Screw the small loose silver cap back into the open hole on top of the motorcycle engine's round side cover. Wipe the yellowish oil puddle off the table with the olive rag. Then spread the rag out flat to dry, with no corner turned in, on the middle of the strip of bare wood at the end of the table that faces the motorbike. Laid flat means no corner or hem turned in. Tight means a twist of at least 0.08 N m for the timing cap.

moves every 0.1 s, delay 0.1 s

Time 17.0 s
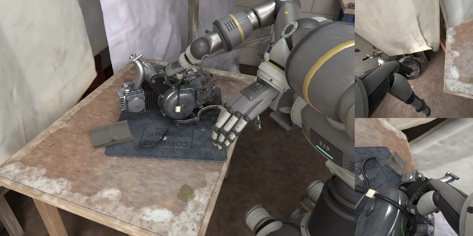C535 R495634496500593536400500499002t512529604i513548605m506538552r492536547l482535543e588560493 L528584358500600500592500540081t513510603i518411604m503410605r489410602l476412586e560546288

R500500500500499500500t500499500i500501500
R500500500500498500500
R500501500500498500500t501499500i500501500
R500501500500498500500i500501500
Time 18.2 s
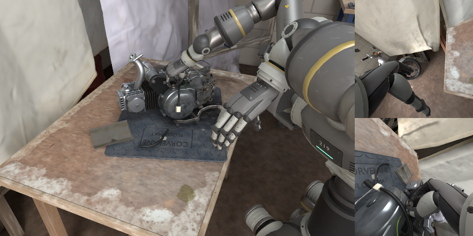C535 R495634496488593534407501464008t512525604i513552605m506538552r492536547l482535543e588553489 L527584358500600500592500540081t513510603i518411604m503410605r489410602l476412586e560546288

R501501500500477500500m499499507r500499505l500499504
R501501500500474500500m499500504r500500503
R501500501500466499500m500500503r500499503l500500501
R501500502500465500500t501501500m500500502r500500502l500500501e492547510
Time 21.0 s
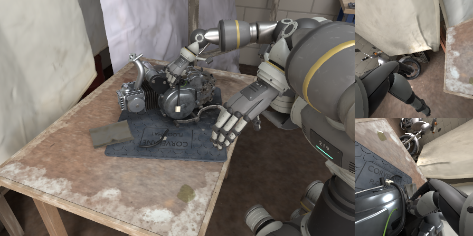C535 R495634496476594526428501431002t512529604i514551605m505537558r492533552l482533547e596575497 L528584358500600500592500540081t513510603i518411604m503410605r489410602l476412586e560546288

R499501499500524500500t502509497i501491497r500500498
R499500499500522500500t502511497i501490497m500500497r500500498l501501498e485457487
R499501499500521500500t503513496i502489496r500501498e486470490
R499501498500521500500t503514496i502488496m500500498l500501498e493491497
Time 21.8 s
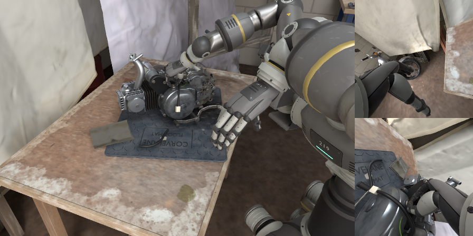C535 R495634496497593536401501489002t512529604i513549605m506538553r492534548l482534543e591564494 L528584358500600500592500540081t513510603i518411604m503410605r489410602l476412586e560546288

Rt505514495r499501499
hold
hold
R499501499500499500500t503510497i501492497
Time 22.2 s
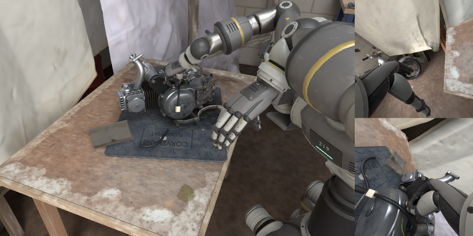C535 R495634496500593536400500500002t512529604i513549605m506538553r491535547l482535543e591567495 L528584358500600500592500540081t513510603i518411604m503410605r489410602l476412586e560546288

Rt500502499i500498499
R500500499499498500500t499500500i500501500
R500501499499498500500t500499500
R500501500500498500500i500501500
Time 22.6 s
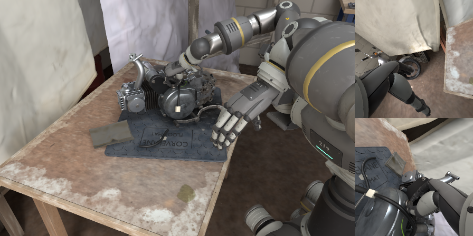C535 R494634496499593536400500498004t511527604i513550605m506538553r491535547l482535543e591567495 L528584358500600500592500540081t513510603i518411604m503410605r489410602l476412586e560546288

R500501500500495500500t501499500i500501500
R501501500500488499500t501499500i500502500
R502501500500481499500t501499500i500502500e502484494
R501500500500477500500i500502500
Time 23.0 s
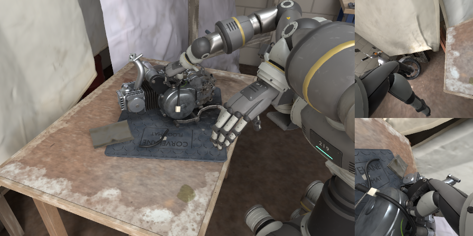C535 R495634496495593536401501484006t512526604i513552605m506538553r491535547l482535543e592564494 L528584358500600500592500540081t513510603i518411604m503410605r489410602l476412586e560546288

R501500502500476500500t501499500e506499499
R501500502500476500500t500498500i499500500e513528508
R501500502500475500500i500499500
R501500501500474500500
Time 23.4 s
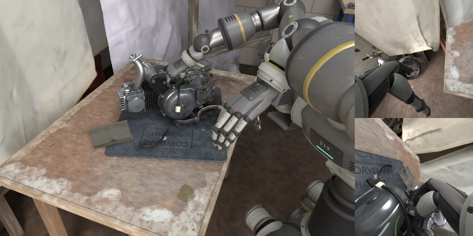C535 R495634496483593532413501451008t513525604i513553605m506538553r491535547l482535543e596571496 L528584358500600500592500540081t513510603i518411604m503410605r489410602l476412586e560546288

R501501501500468500500i500500501m500500502r500500501l500499501
R501501501500462500500t500501500i499500500
R500500500499471501500i500499500
R500499500i500499499m500500501r500500501l500500501
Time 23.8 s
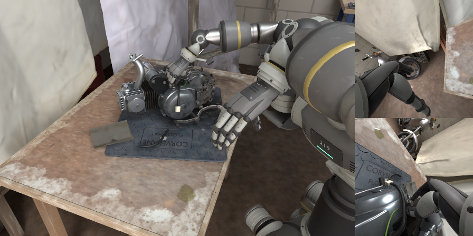C535 R495634496470593519446500416008t513525604i513553605m506538554r491535548l482535543e595588499 L528584358500600500592500540081t513510603i518411604m503410605r489410602l476412586e560546288

hold
R500500500501500499500t498499500m500499501
Rr500499501l501500501
R500500500500500500500t500499501i500501501m500499508r500498507l501498506
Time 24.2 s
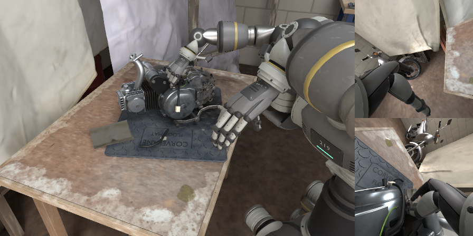C535 R495634496469593518450500413007t513525604i513553605m506537555r491535549l481535544e594588499 L528584358500600500592500540081t513510603i518411604m503410605r489410602l476412586e560546288

R500500501t499503501i500498501
Rt500504500i501497500
Rt500505500i501494500
Rt500502499i500497499
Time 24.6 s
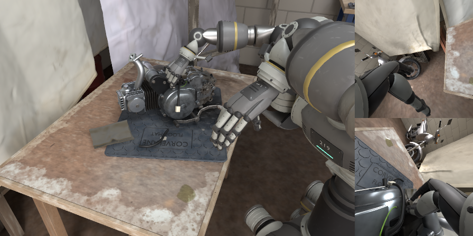C535 R495634496469593518450500413004t513527605i513552606m506536562r491533555l482533550e594588499 L528584358500600500592500540081t513510603i518411604m503410605r489410602l476412586e560546288

Rt500508498i501493498m500500499r500501499l500500499
R500501500500501500500t500509497i501492497m500500498r500500498l500500498
R499501499500514500500m500500497r500500497
R499501499501531499500t501510497i501491497l501500498
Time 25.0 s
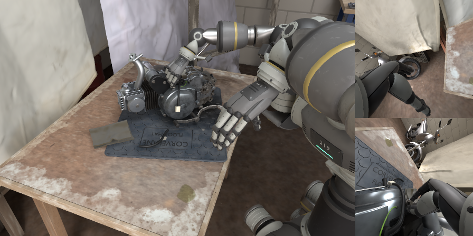C535 R495634496469593518450500414002t513528605i513550605m506536562r491534555l482533549e594588499 L528584358500600500592500540081t513510603i518411604m503410605r489410602l476412586e560546288

R499501499501535499500t502511497i502490497m500500497r500500498l501501498
R499501499500530500500t503512496i502489496r500500498e499459490
R499501499500526501500
R499501499500524501500t503514495i502487495m500500497r500500498l500500498e489463490
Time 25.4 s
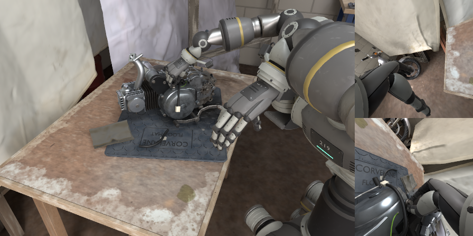C535 R495634496482593531414501449001t512529604i514550605m506537558r491534552l482533547e595567495 L528584358500600500592500540081t513510603i518411604m503410605r489410602l476412586e560546288

R499501498500523500500t503515495i502486495r500500498e491484496
R499501498499525500500e497509504
R498501498500526500500t504515495m500500498r500501498l500501498e498526510
R498501499500524500500e496529511
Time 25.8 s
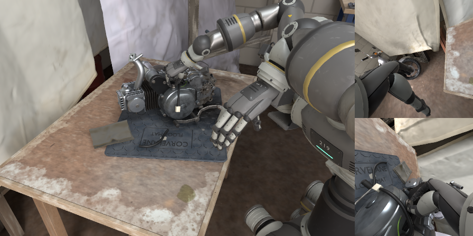C535 R495634496493593535402501478001t511529604i513549605m506537556r492533550l482533545e593565494 L528584358500600500592500540081t513510603i518411604m503410605r489410602l476412586e560546288

R499500499500514500500t506515494i502487495m500500498r500501498
hold
hold
R499501498500500500500m500501499r500501499l500501499
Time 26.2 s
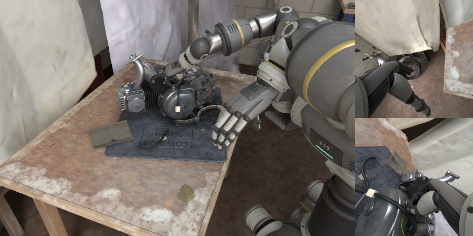C535 R495634496500593536400501500001t511529604i513549605m506537554r492534548l482534543e592572497 L528584358500600500592500540081t513510603i518411604m503410605r489410602l476412586e560546288

hold
hold
R500500498500499500500t503510497i501492497
R500500498500498500500t501502499i500498499
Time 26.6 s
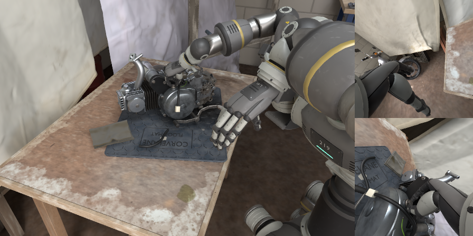C535 R494634496500593536400500500002t511529604i513549605m506538553r492535547l482535543e592572497 L528584358500600500592500540081t513510603i518411604m503410605r489410602l476412586e560546288

Rt500499500i500501500
R499500499500498500500
R500500499500497500500t501500500i500501500
R500501499500495500500t501500500
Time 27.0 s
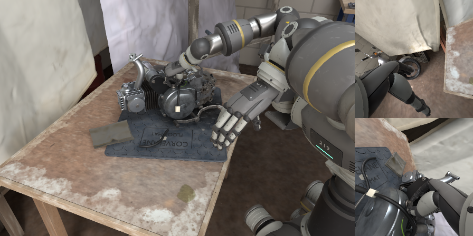C535 R494634496499593536400500498005t511526604i513550605m506538553r492535547l482535543e592572497 L528584358500600500592500540081t513510603i518411604m503410605r489410602l476412586e560546288

R501501499500486499500t501498500i500502500
R502501500500477499500i500502500
R502500501499474500500i500502500
R501499502500474500500e507505500
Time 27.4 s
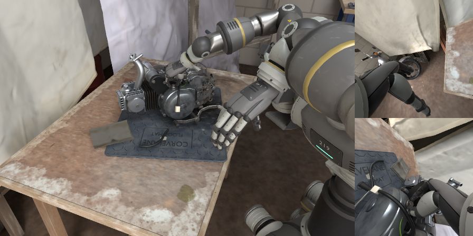C535 R495634496491593535404501472007t511525604i513552605m506538553r492535547l482535543e595568495 L528584358500600500592500540081t513510603i518411604m503410605r489410602l476412586e560546288

R501500503500474500500i499500500e510531506
R501501502500473500500t501498500m500499503r500499502l500498502
R501500501500469500500t501499500i500501500m500499505r500499504l500499503
R501500501500463500500
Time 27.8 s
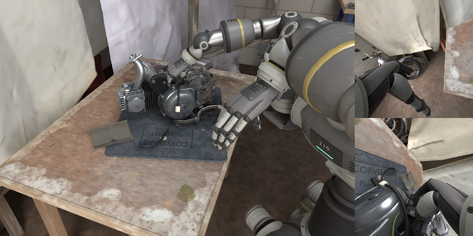C535 R495634496480593529419501442008t512525604i513553605m506537553r492535548l482535543e597578497 L528584358500600500592500540081t513510603i518411604m503410605r489410602l476412586e560546288

R501500500499467501500m500500502l500500502
R500500500500482501500m499500502r500499502
R500500500t499500500r500500502l500500501
Rt498500500l500500501
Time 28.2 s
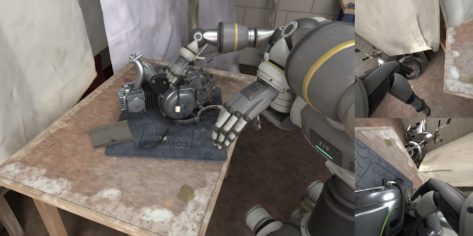C535 R495634496469593518450500413008t514525604i513554605m505536558r492534552l481534546e594590499 L528584358500600500592500540081t513510603i518411604m503410605r489410602l476412586e560546288

Rm500500502
Rt499501500i500498500m500500504r500500503l501499504
Rt499503500i500496500
hold
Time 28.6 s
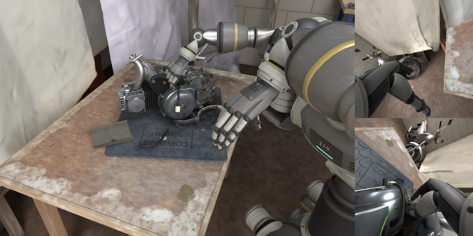C535 R495634496469593518450500413007t513525604i513554605m505536560r492534553l481534548e594590499 L528584358500600500592500540081t513510603i518411604m503410605r489410602l476412586e560546288

Rt499499500i500496500
Rt500499500i500499500
Rt500505499i501495499m500500499r500500499l500500499
Rt500508498i501494498m500500498r500500498l500500498
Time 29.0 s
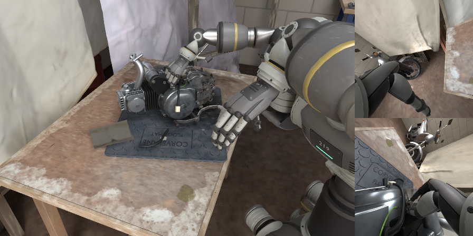C535 R495634496469593518450500413005t513526604i513551605m505536562r492534556l482533550e594590499 L528584358500600500592500540081t513510603i518411604m503410605r489410602l476412586e560546288

Ri501493498m500500497
R500501500500508500500t500508498i501493498m500500497r500500497l500500498
R499501500500525499500t501506498i501494498m500500497l501500498e510483496
R499501499500536499500t501507498i501494498m500500497r500500498
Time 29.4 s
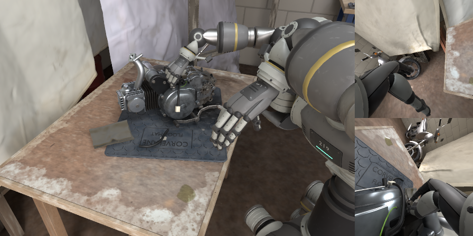C535 R495634496471593521442500419003t512528604i513550605m505536559r492534553l482533548e596587499 L528584358500600500592500540081t513510603i518411604m503410605r489410602l476412586e560546288

R499501499500534500500t501508498i501492497r500500498l501500498
R499501499500529501500t502510497i502490497m500500497r500500498l500500498
R499501499500527500500t502512496i502489496r500500498e493469494
R499501498500528500500t503513496i502488496m500500498r500500498l500500498e494494500
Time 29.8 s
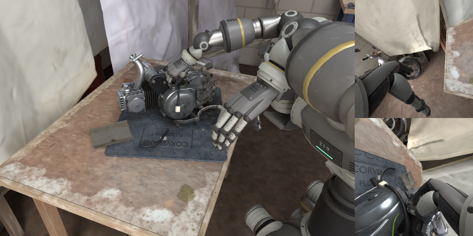C535 R495634496485593532410501456003t512528604i514549605m505537556r492534551l482533546e596570495 L528584358500600500592500540081t513510603i518411604m503410605r489410602l476412586e560546288

R498501499500530500500t503514495i502487495m500500498r500500498e495518507
R498501500500530500500r500501498l500501498e492526509
R498501500500521500500m500501498
Rt504515495i501489496
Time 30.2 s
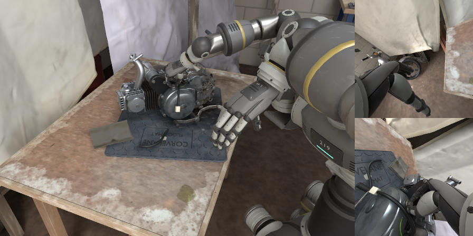C535 R494634496499593535400500496002t512528604i514548605m505537554r492534548l482534544e593577498 L528584358500600500592500540081t513510603i518411604m503410605r489410602l476412586e560546288

hold
Rt505516495r499501499l500501499
Rt504513496i501491497l500501500
Rt502505499i501496499r500501500
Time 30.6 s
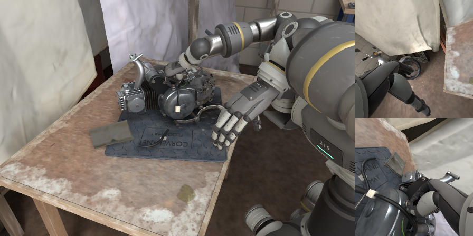C535 R494634496500593536400500499002t511528604i514548604m505538553r492535548l482534543e593577498 L528584358500600500592500540081t513510603i518411604m503410605r489410602l476412586e560546288

R500501500500499500500t500499500i501500500r501499501l500499501
Ri500501500l500499500
R500501500500498500500t500499500
R500501500500497499500i499501500
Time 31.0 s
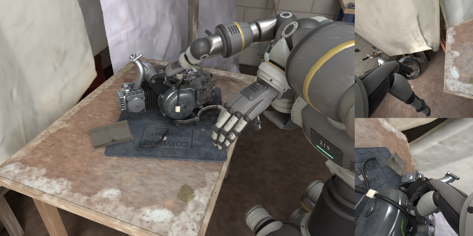C535 R494634496499593536400500498005t511526604i514549605m505538553r492534548l482534543e593577498 L528584358500600500592500540081t513510603i518411604m503410605r489410602l476412586e560546288

R500500500500496499500t501499500i500502500
R501501500500488500500
R502501501500477500500i500502500
R502500501500471500500
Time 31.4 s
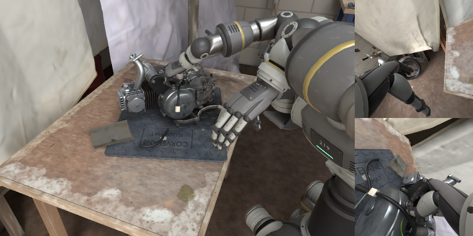C535 R494634496496593536401501488007t512525604i514550605m505538553r492534548l482534543e594576498 L527584358500600500592500540081t513510603i518411604m503410605r489410602l476412586e560546288

R502500502500471500500e508506499
R501500503500471500500t499498500e508533504
R501501502500470500500i500499500e504546507
R501501501499465500500
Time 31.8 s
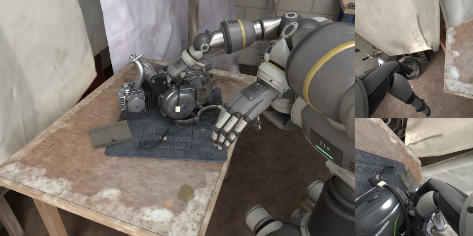C535 R495634496482593531415501448007t512525604i513552605m505538553r492534548l482534543e598580497 L528584358500600500592500540081t513510603i518411604m503410605r489410602l476412586e560546288

R501500501500462500500t499500500
R501500501500472501500i501498499
Rt499501500i501497499
Rt498500500i500499500
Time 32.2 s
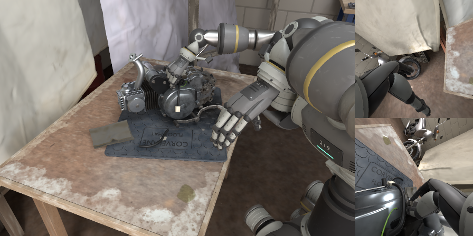C535 R495634496469593517450499414007t513525604i514551605m505538553r492534548l482534543e595594500 L527584358500600500592500540081t513510603i518411604m503410605r489410602l476412586e560546288

Ri500499500
R499500500t499500500i499503500m500499507r499499505l501499505
Rt500503500i499503500m500499510r499499507l501499507
hold
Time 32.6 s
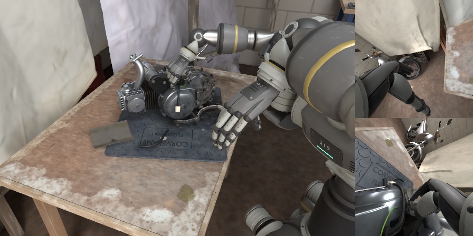C535 R495634496469593518450500414006t513526604i513552605m505537556r492534550l482533545e594594500 L528584358500600500592500540081t513510603i518411604m503410605r489410602l476412586e560546288

R500500501t499500500
Rt500505499i501495499m500501500r500501500
Rt500506498i501493498m500500498r500501498l500500498
Rm500500497r500500498
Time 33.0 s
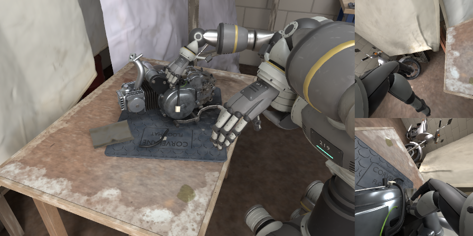C535 R495634496469593518450500414004t513528604i513552604m505537562r492534555l482533550e594594500 L528584358500600500592500540081t513510603i518411604m503410605r489410602l476412586e560546288

Ri500496499m500500497r500500498
Rt500506498i500496499m500500497r500500498l500500498
R499501499500514499500t501507498i501495499m500500497r500500498
R499501499500531499500t501508498i501494499r500500498l500500498e513478496
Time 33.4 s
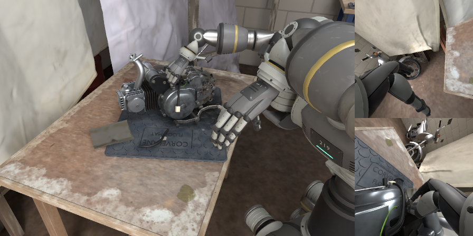C535 R495634496470593519447500415002t513529604i513550604m506537558r492534552l482533547e595592499 L528584358500600500592500540081t513510603i518411604m503410605r489410602l476412586e560546288

R499500498501537500500t501509497i501493498m500500497r500500498l500501498
R498501498501535500500t501511497i501491497r500500498e504465494
R498501498500532500500t502513496i502490496m500500498r500501498l500501498e498473495
R498501498499531500500m500500498r500501498e496495500
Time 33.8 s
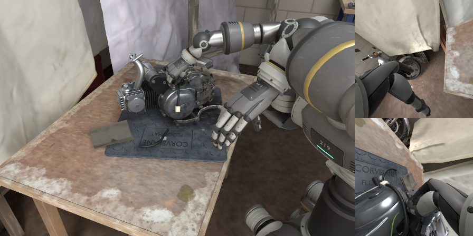C535 R495634496482593531415501447001t512529604i513549604m506537556r492534550l482534545e598581498 L528584358500600500592500540081t513510603i518411604m503410605r489410602l476412586e560546288

R498501499500533501500t503514495l500501498e493517505
R498501499500533501500t504514495i501491497m500501498e488519507
R498501499500522500500
Rt505514495r500501499
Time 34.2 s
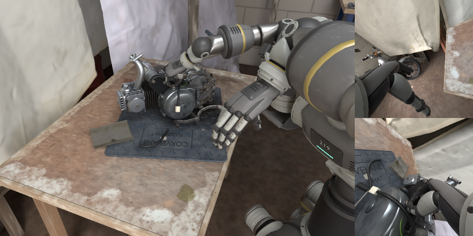C535 R495634496498593536400500493001t511529604i514548604m506537554r492535548l482535543e595583499 L528584358500600500592500540081t513510603i518411604m503410605r489410602l476412586e560546288

hold
R500501500500500500500
hold
hold
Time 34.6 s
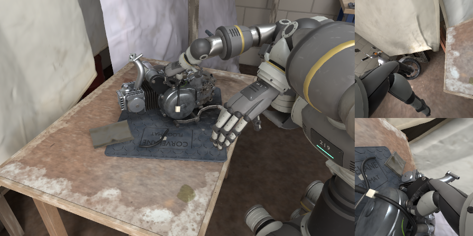C535 R494634496500593536400500500002t511529604i514548604m506538553r492535547l482535543e594584499 L528584358500600500592500540081t513510603i518411604m503410605r489410602l476412586e560546288

Rt504511496i501494498
R499500499500499499500t501504499i500498499
R499500499500498499500t500499500i500501500
R500500500500498500500
